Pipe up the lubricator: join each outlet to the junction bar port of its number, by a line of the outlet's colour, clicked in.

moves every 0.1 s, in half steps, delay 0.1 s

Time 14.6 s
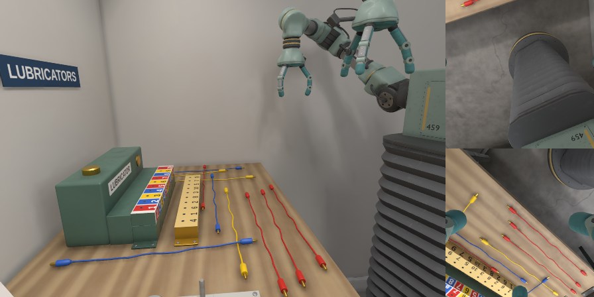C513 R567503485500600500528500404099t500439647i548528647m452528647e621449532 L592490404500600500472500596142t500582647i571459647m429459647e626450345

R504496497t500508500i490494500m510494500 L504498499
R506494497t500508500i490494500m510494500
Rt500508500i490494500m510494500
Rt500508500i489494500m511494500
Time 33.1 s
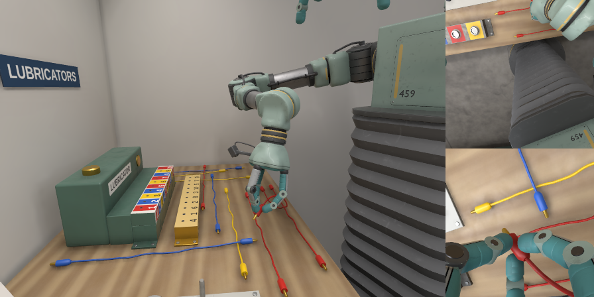C513 R523566388481597485578525558011t500483647i512500644m488501644e524499465 L553464369500600500461500592142t500582647i571459647m429459647e593424315

R474494542512560482500
R472494542510562482500
R474496542508562483500
R474494542506562485500
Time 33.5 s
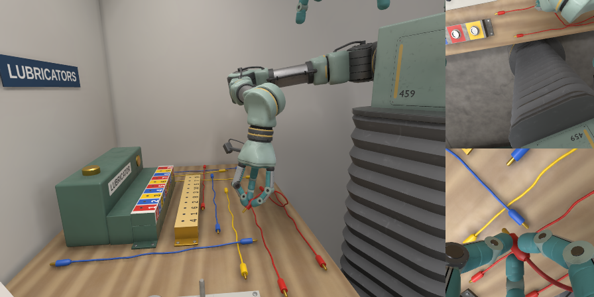C513 R519565395487599495594514531011t500483647i512500644m488501644e524495466 L553464369500600500461500592142t500582647i571459647m429459647e593424315

R474496542504562487500
R474496542503564490500
R474496542501564490500
R476496542499564492500
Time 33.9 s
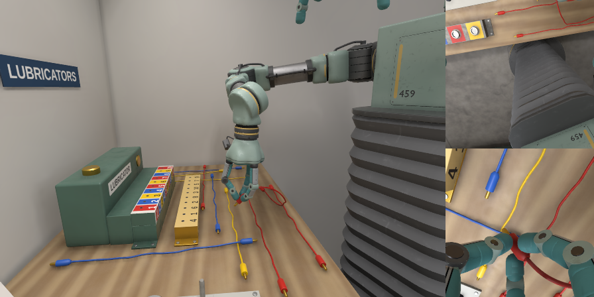C513 R515565402494600500600506495011t500483647i512500644m488501644e524492470 L553464369500600500461500592142t500582647i571459647m429459647e593424315

R476494542499564494500
R476496542499564496500
R474496542499564496500
R474496542497564496500
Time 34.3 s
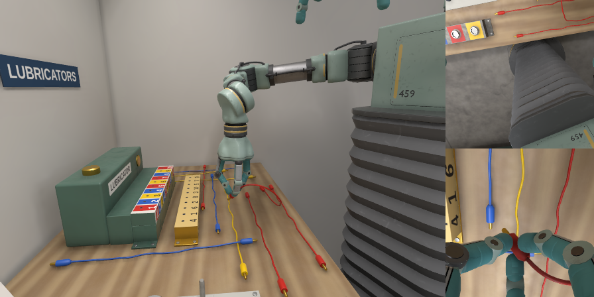C513 R510565410498600501591502458011t500483647i512500644m488501644e526490476 L553464369500600500461500592142t500582647i571459647m429459647e593424314

R476496542497566496500
R476496544497566496500
R476496544497564496500
R474494544497564496500
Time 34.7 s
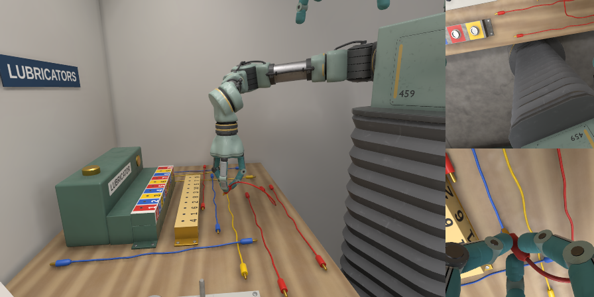C513 R506565417501600499568499427011t500483647i512500644m488501644e528489481 L553464369500600500461500592142t500582647i571459647m429459647e593424314

R476494542495564497500
R476496542495564497500
R476496542493564497500
R474496544492564497500
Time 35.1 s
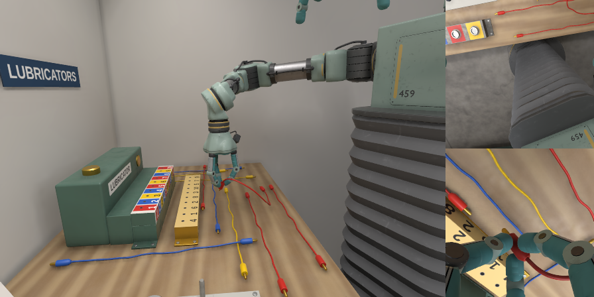C513 R501565426502600496532495405011t500483647i512500644m488501644e531488489 L553464369500600500461500592142t500582647i571459647m429459647e593424314

R474496546490564497500
R474496546488562500500
R474496546486562500500
R474494546482562503500
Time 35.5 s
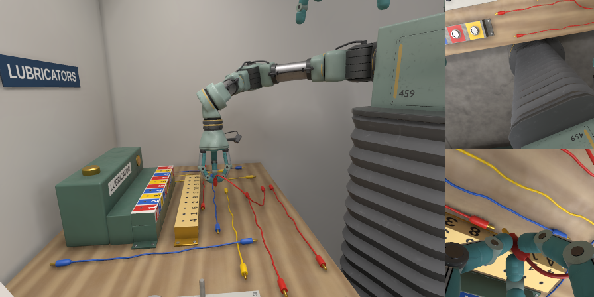C513 R496564434500599488495488401011t500483647i512500644m488501644e535488496 L553464369500600500461500592142t500582647i571459647m429459647e593424314

R474496546480562503500
R474496546479562505500
R474496546477560507500
R472496546475558512500
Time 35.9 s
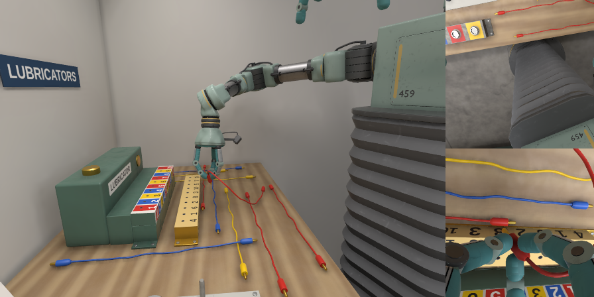C513 R492564440493598479465478409011t500483647i512500644m488501644e540489503 L553464369500600500461500592142t500582647i571459647m429459647e593424314

R472496546476558514500
R470498547476556518500
R470496547475556520500
R468498545475554524500
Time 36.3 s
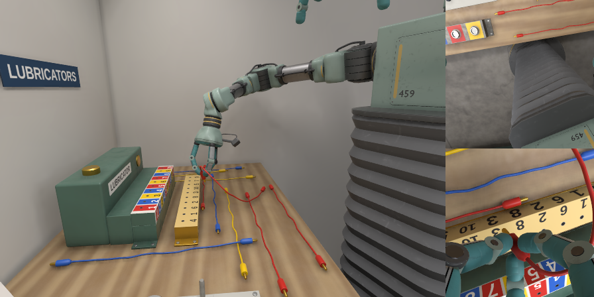C513 R486564448476593471439462430011t500483647i512500644m488501644e548489512 L553464369500600500461500592142t500582647i571459647m429459647e593424314

R468498541477552524500
R467500537479548525500
R466502531483540523500
R469508527487534522500
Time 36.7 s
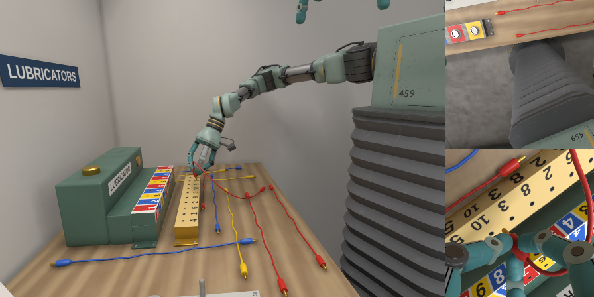C513 R480564456454584470429445456011t500483647i512500644m488501644e555490518 L553464369500600500461500592142t500582647i571459647m429459647e593424314

R475514522490526518500
R482518517494520513500
R489520510
R494518503499506504500
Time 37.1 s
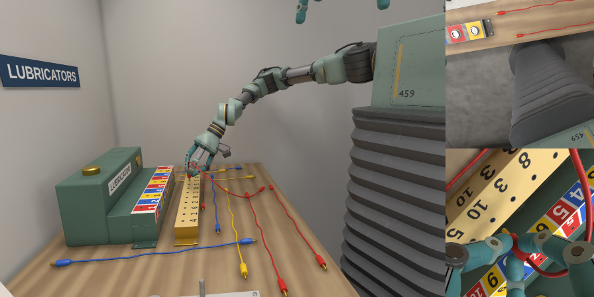C513 R475567460442577474429437470011t500483647i512500644m488501644e556492519 L553464369500600500461500592142t500582647i571459647m429459647e593424314

R500512500
R502504500
hold
hold
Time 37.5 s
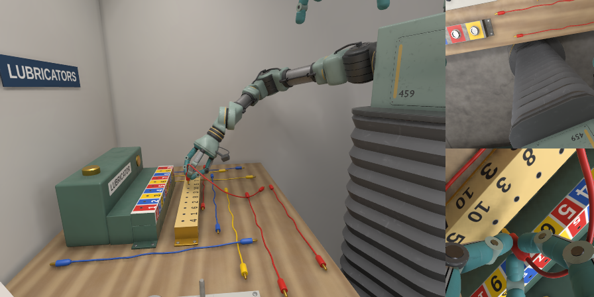C513 R474569460441576474429436471011t500483647i512500644m488501644e556494518 L553464369500600500461500592142t500582647i571459647m429459647e593424314

R506508501500500502500
R508518503498500502500
R506524501
R500518502
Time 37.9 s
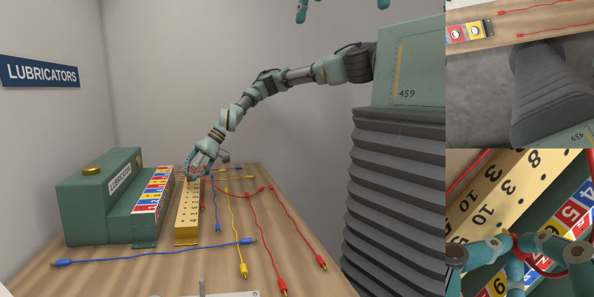C513 R475571461440576474430435472011t500483647i512500644m488501644e556494518 L553464369500600500461500592142t500582647i571459647m429459647e593424314

R498512500
R496506501
R500504498
R502504498
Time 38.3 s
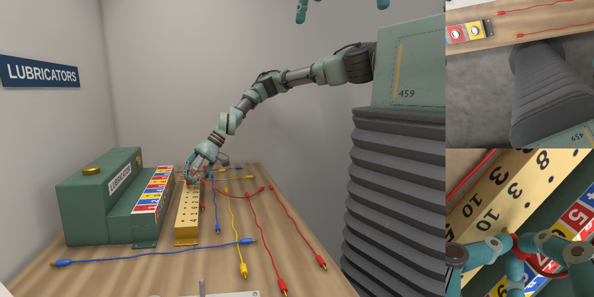C513 R474574461440576474430435472011t500483647i512500644m488501644e555496518 L553464369500600500461500592142t500582647i571459647m429459647e593424314

hold
R504500499
hold
hold
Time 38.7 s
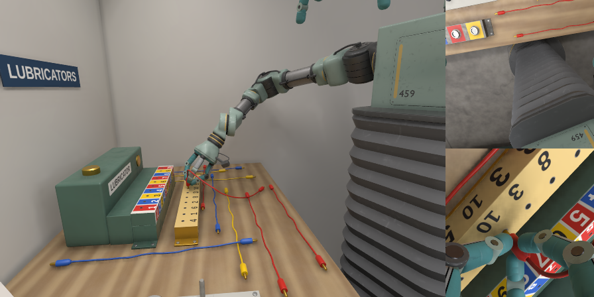C513 R474575461440576474430435472011t500484647i512500644m488502644e555496517 L553464369500600500461500592142t500582647i571459647m429459647e593424314

R504502499
R504506499
R504508499
R504510499
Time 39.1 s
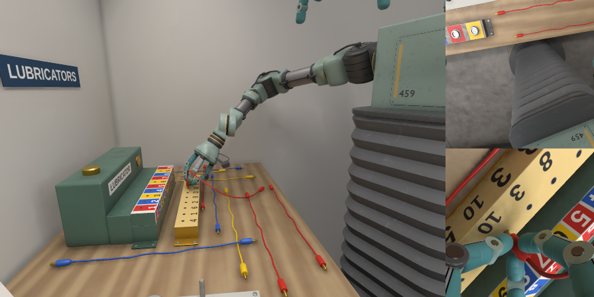C513 R474575461440576474430435472011t500484647i511500644m488502644e555496517 L553464369500600500461500592142t500582647i571459647m429459647e593424314

R504510499
R504508499
hold
hold
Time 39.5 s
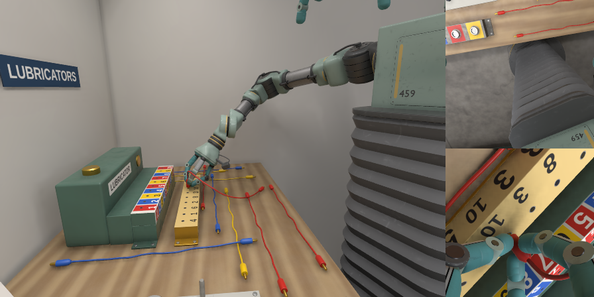C513 R474576461440575474430434472010t500484647i511501644m488502645e555497517 L553464369500600500461500592142t500582647i571459647m429459647e593424314

hold
R502500500503500495500t500499500i491498496m509498495
R502496500506500489500t500499500i499500500m501500500e482488486
R500494498511500478500t500498500i501501500m499501500
R498494498517500467500t500497500i502501500m498501500
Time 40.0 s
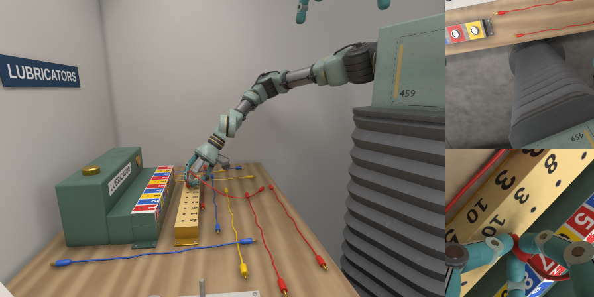C513 R474576461441577474429436471012t500484647i512501644m487503645e554496517 L553464369500600500461500592142t500582647i571459647m429459647e593424314

R495490497522500458500t500497500i502501500m498501500
R495488495525498450500m498501500
R495484493525498446500i501501500
R495482493524500444500t500499500
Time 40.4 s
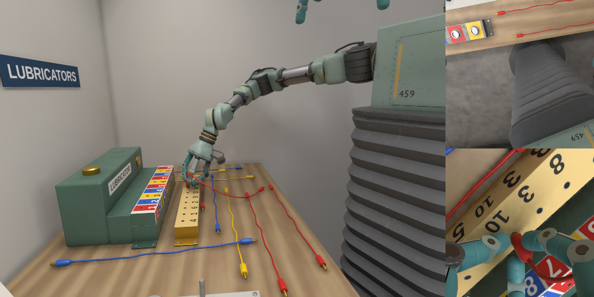C513 R473576462460590483417456466018t500481647i515502644m485504645e547493511 L553464369500600500461500592142t500582647i571459647m429459647e593424314

R493478493526500444500i500502499
R493476493525500448500
R495480493519500463500i499501499
R501486494509500480500i499501500
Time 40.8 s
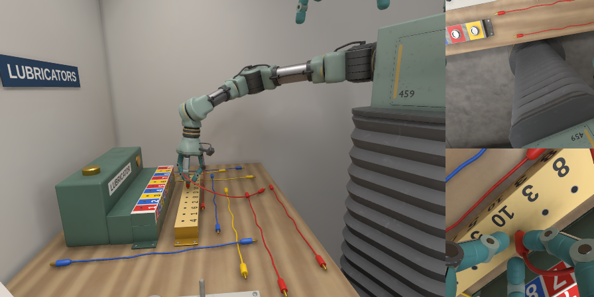C513 R473574461491600496408491462019t500480647i516503644m484505645e536491496 L553464369500600500461500592142t500582647i571459647m429459647e593424314

Ri500504502m499503501
Ri501505502m499504501
Ri502504502m499504501
Rm499503501
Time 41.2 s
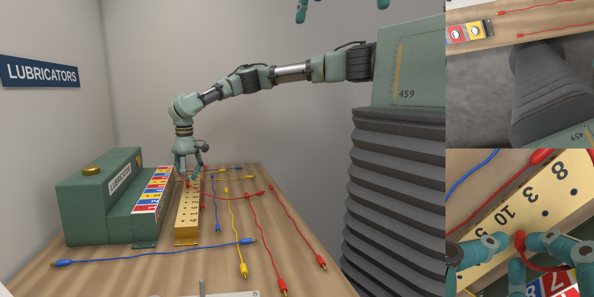C513 R473573461500600500408500461021t500480647i515507645m484507646e532490491 L553464369500600500461500592142t500582647i571459647m429459647e593424314

Rt500505500i497500501m503500501
R501496496
Rt500505500i496499501m504498500
Rt500505500i496498500m505497500
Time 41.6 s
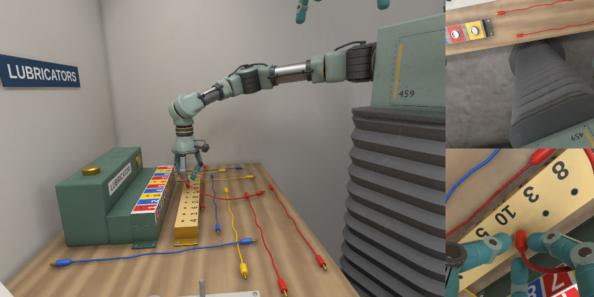C513 R472573460500600500408500461016t500484647i514508646m486508647e532491491 L553464369500600500461500592142t500582647i571459647m429459647e593424314

Rt500505500i496498500m505497500
Rt500505500i495497500m505497500
Rt500505500i496497500m505497500
Rt500505500i499500500m501500500
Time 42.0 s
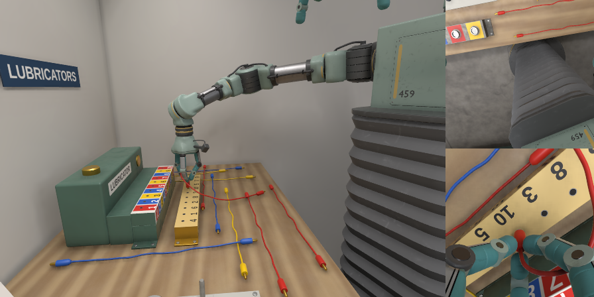C513 R472572460500600500408500461007t500489647i510506647m490506647e532491491 L553464369500600500461500592142t500582647i571459647m429459647e593424314

Rt500507497i491495495m509495495
R502500500t500508496i490494495m510494495
R502504502m510494495
R504510501
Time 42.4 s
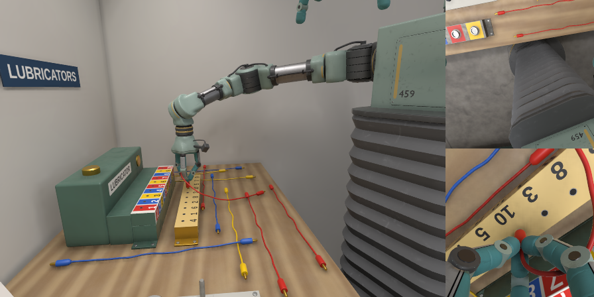C513 R472572460500600500408500461003t500492647i509505647m491505647e532490491 L553464369500600500461500592142t500582647i571459647m429459647e593424314

R504518501
R504524501
R504530501
R504534501
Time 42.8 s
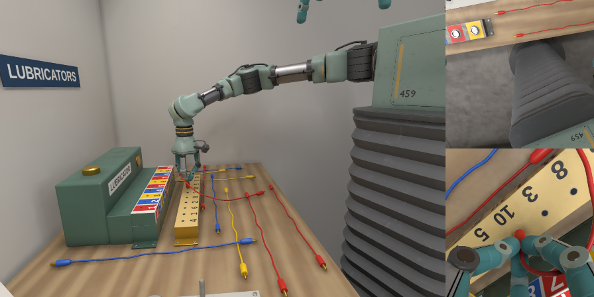C513 R472573460500600500408500461003t500491647i509505647m492505647e532491490 L553464369500600500461500592142t500582647i571459647m429459647e593424314

R504532501
R504532501
R504530501
R502518502
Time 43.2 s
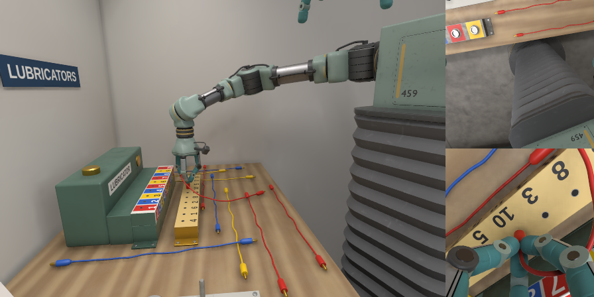C513 R472574460499600500408499462003t500491647i509504647m492504647e532492490 L554464369500600500461500592142t500582647i571459647m429459647e593424315

R502508502
R502500502
R504494501
R504494501
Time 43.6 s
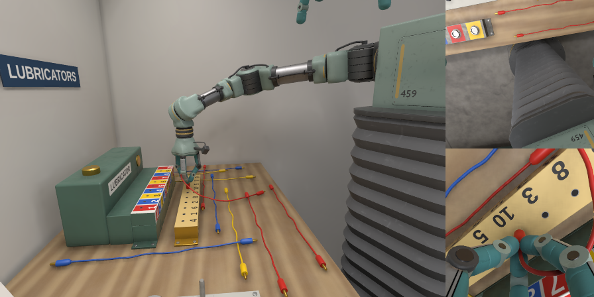C513 R472574460500600500408500461003t500490647i509504647m492504647e532492490 L553464369500600500461500592142t500582647i571459647m429459647e593424315

hold
hold
Rt500507496i491496495m508496495
Rt500502498i496499497m503499497
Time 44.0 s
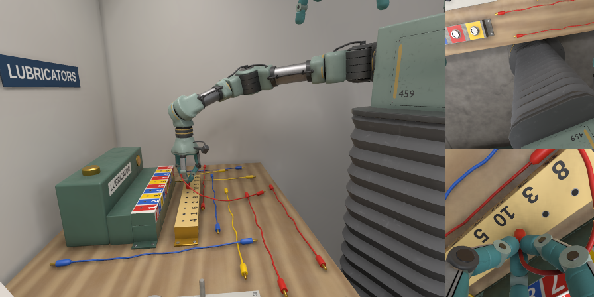C513 R472574460500600500408500461003t500491647i509504647m492504647e532491491 L553464369500600500461500592142t500582647i571459647m429459647e593424314

Rt500493499i504503499m495503499
Rt500488500i509506500m490506500
Rt500488500i510507500m489507500
Ri509506500
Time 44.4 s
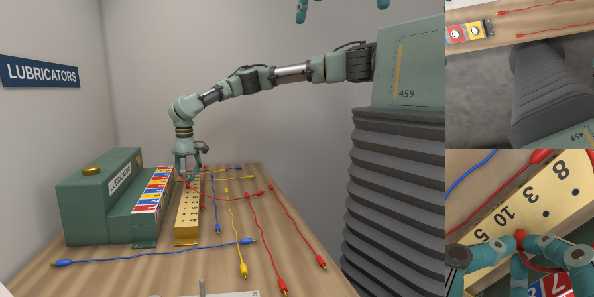C513 R472574461500600500408500461012t500485646i512506646m488506646e532491491 L553464369500600500461500592142t500582647i571459647m429459647e593424314

Ri507505500m497502500
hold
hold
Ri501501500
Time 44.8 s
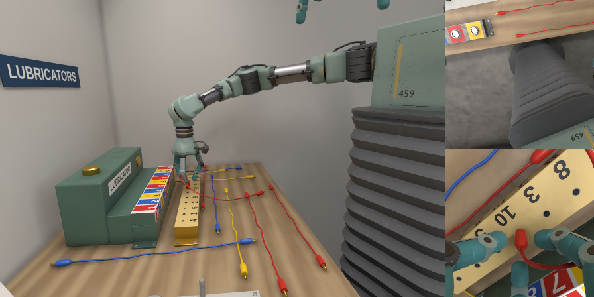C513 R472574461500600500408500461030t500478646i522513646m481511646e532491491 L553464369500600500461500592142t500582647i571459647m429459647e593424314

R504490499i499500500
R508472499i499499500
R518450499501500496500i498499500
R545434502506498487500i498499500e501462510
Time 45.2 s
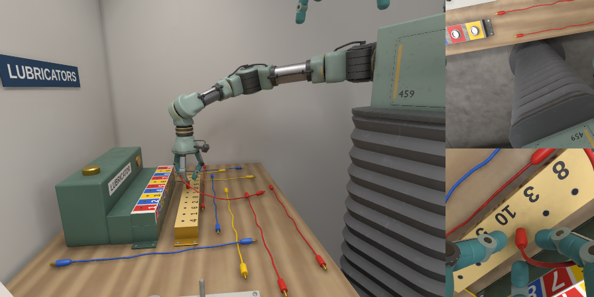C513 R473571461500600500408501461030t500478646i521512646m481511646e533490492 L553464369500600500461500592142t500582647i571459647m429459647e593424314

R575428501512498474500i498499500e501454506
R606436503519496461500e496456499
R627450500523494450500
R637476496526494446500
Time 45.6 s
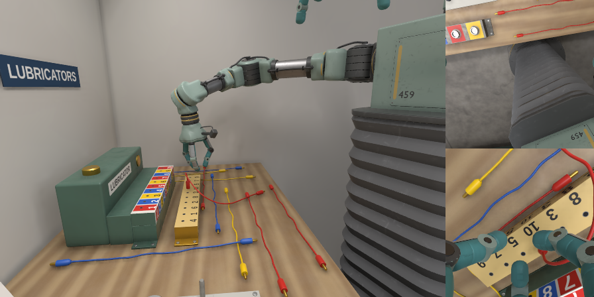C513 R488560461519598508411521460029t500478646i519511646m481511646e534482494 L553464369500600500461500592142t500582647i571459647m429459647e593424314

R638504490530494443500
R633534483530494443500
R624554480528494443500
R611570484525494452500
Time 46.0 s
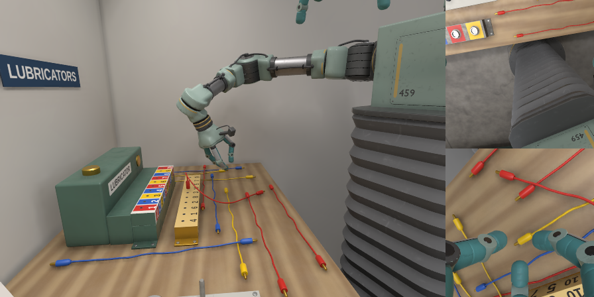C513 R508562459545587522422550462028t500477646i519511646m481511646e531481490 L553464369500600500461500592142t500582647i571459647m429459647e593424314

R590572493521496461500
R567566502513498476500
R546552508506500485500
R527532508
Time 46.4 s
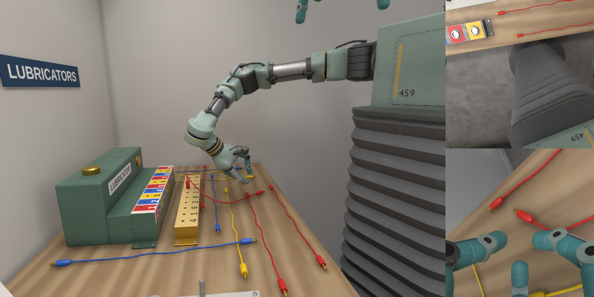C513 R524575458562571532437570467028t500477646i519511646m481511646e528491480 L553464369500600500461500592142t500582647i571459647m429459647e593424314

R513512504502500498500
hold
hold
hold
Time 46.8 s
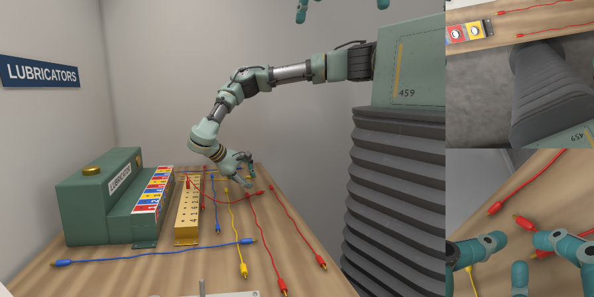C513 R525577459563570533438571468028t500477646i519511646m481511646e528493480 L553464369500600500461500592142t500582647i571459647m429459647e593424314

hold
hold
hold
R502496500
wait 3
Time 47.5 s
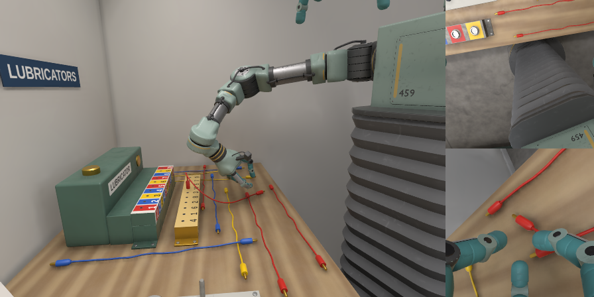C513 R525577459563570533437571468028t500477646i519511646m481511646e528493480 L553464369500600500461500592142t500582647i571459647m429459647e593424314

R517506506500492500500t500503500i497498500m502499500
R532516512500484500500t500508497i490494496m510494496
R547530517500474500500t500502500i498499500m502499500
R551538519498470502500t500509496i489493494m511493494
R545544518498474502500t500497501i502501501m497501501
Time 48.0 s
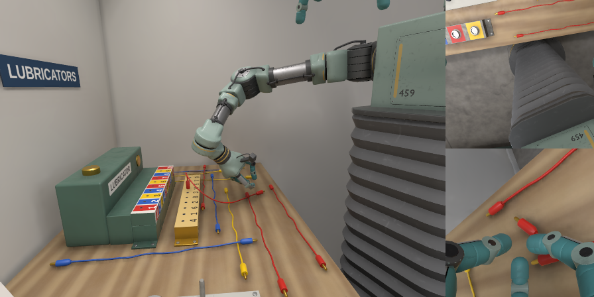C513 R530580461560570539441571462017t500482645i514508645m486508645e529495482 L553464369500600500461500592142t500582647i571459647m429459647e593424314

R534544513500484500500t500497502i504502502m496502502
R519538507500494500500
R510528503
R506516501
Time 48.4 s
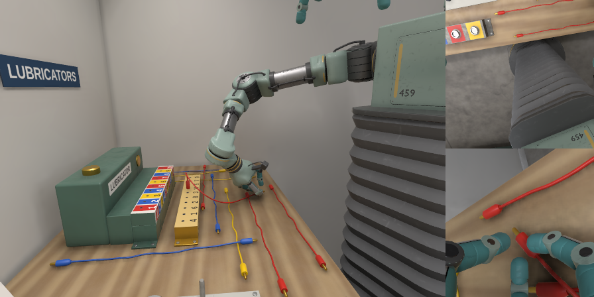C513 R535587463556570544445571456021t500481646i516509646m484509646e530499482 L553464369500600500461500592142t500582647i571459647m429459647e593424314

hold
Rm499502501
Ri501503501
Rm499503501
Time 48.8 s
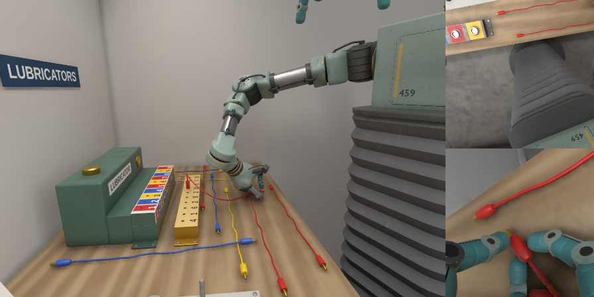C513 R535589463555571544444571456021t500480647i516508646m483507646e530500482 L553464369500600500461500592142t500582647i571459647m429459647e593424314

Ri502503502m499504501
Ri502504502
Rm499505502
Rt500503500i488495499m511496500
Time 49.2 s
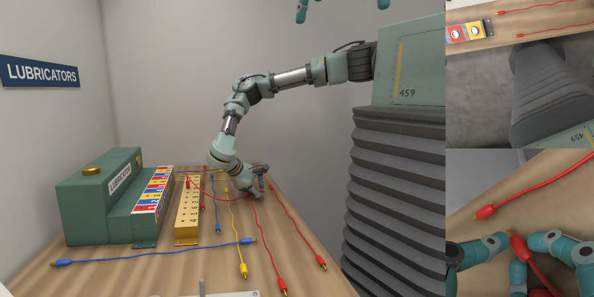C513 R535589463555571543444570456021t500480647i516508646m483508646e530500482 L553464369500600500461500592142t500582647i571459647m429459647e593424314

Ri483491492m517492493
Ri485492492m515493493
Ri486496492m513498493
Ri487500493m512501494
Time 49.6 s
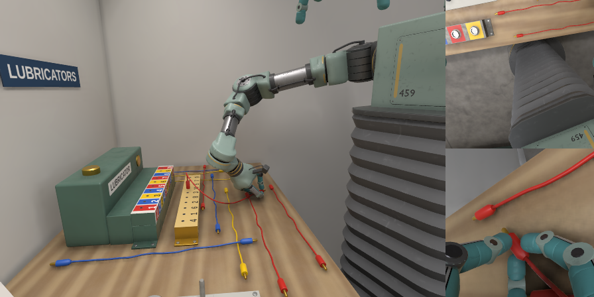C513 R535589463556571544444571456012t500483647i512502645m487503646e530500482 L553464369500600500461500592142t500582647i571459647m429459647e593424314

Rt500500499i487501494
Rm513499494
hold
hold
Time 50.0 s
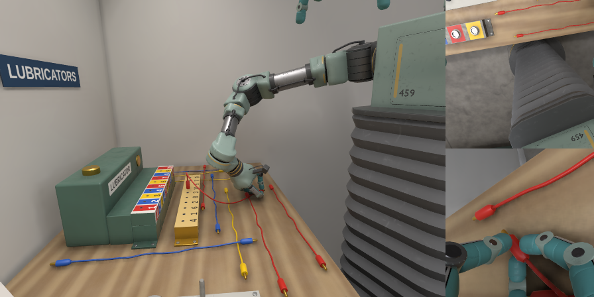C513 R535589463556571544444571456013t500483646i511503644m486505646e530500482 L553464369500600500461500592142t500582647i571459647m429459647e593424314

hold
R502496500i486496493m512496497
Ri481493487m519492488
hold
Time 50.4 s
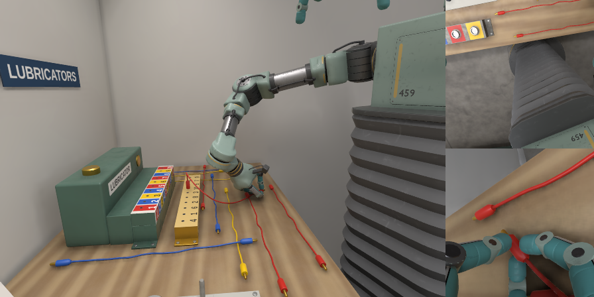C513 R535589463556571544444571456012t500482646i510501644m486504647e530500482 L553464369500600500461500592142t500582647i571459647m429459647e593424314

Rt500501501i483497490m520493487
Ri484500492m520495489
Rt500503501
Rt500504500m519494489
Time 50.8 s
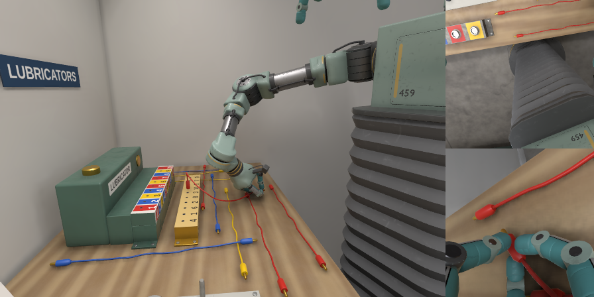C513 R535589463556571544444571456012t500482647i510498642m486503646e530500482 L553464369500600500461500592142t500582647i571459647m429459647e593424314

hold
hold
hold
R502490500
R502480500
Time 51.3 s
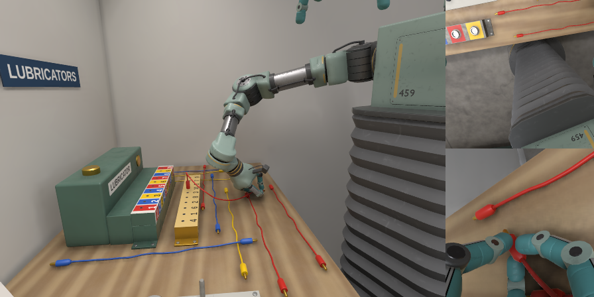C513 R535589463556571544444571456011t500483648i510499642m486503646e530500482 L553464369500600500461500592142t500582647i571459647m429459647e593424314

R502464500
R504452497
R504444497
R504446499
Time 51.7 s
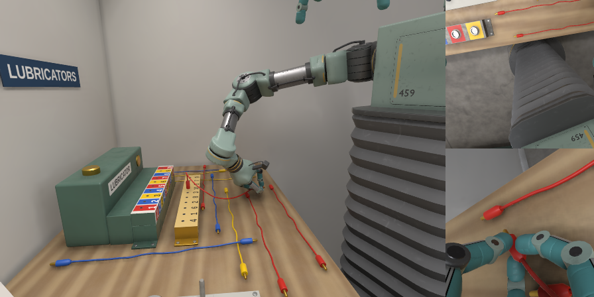C513 R535585463556571543444571456011t500483648i510499642m486503646e530497484 L553464369500600500461500592142t500582647i571459647m429459647e593424314

R504460499
R502478500
hold
hold
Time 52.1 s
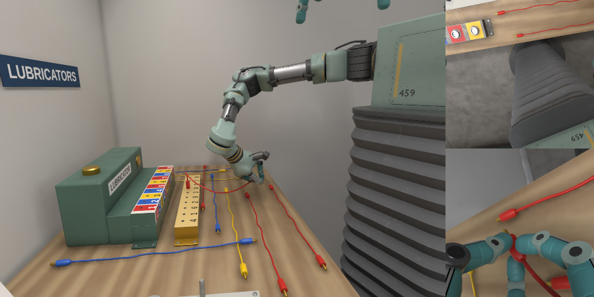C513 R535578463556571543444570456011t500483648i510499642m486503646e530492486 L553464369500600500461500592142t500582647i571459647m429459647e593424314

hold
hold
R488482502
R471464506500500502500
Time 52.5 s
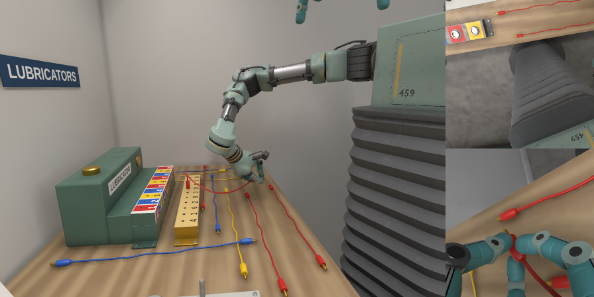C513 R535578463556571544444571456011t500483648i510499642m486503646e530492485 L553464369500600500461500592142t500582647i571459647m429459647e593424314

R445440514495504509500
R430422518488510516500
R413408525480516527500
R401402526473520536500
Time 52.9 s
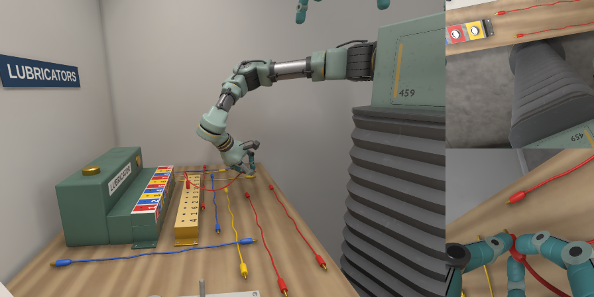C513 R523567466552577537437564455011t500483648i510499643m486503646e532484491 L553464369500600500461500592142t500582647i571459647m429459647e593424314

R393404530470524545500
R389412530470524547500
R389426530473526548500
R389436530475526550500
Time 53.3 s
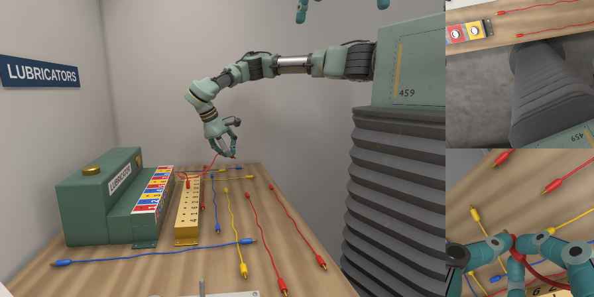C513 R507554471536592519420540456011t500483648i510499643m486503646e538479500 L553464369500600500461500592142t500582647i571459647m429459647e593424314

R389448530475526552500
R389456530477526554500
R387466530480526555500
R385474531482526555500
